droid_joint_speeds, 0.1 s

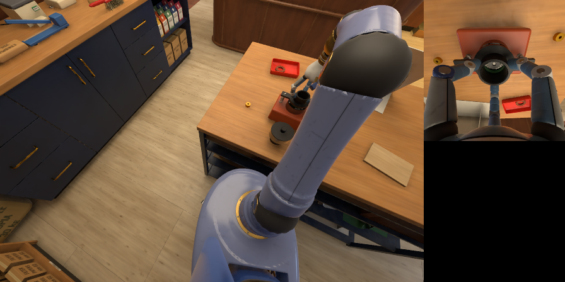R joints 6 24 -17 86 8 71 -60, 521 -150 151, 0 1 -100, 80 60 0, 50, tips 0 -34 146, 29 16 146, -27 16 146. Torso joints 462. Base. Head 8 62. Camera 4 160 627, 47 6 -88, 14 -99 0

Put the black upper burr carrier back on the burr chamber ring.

[0.00, 0.01, 0.00, 0.03, 0.00, -0.05, 0.00, 0.75, 0.000, 0.000, 0.000, 0.000, 0.000, 0.000, 0.000, 0.000, 0.000, 0.000, 0.000, 0.000, 0.00, 0.00, 0.00]
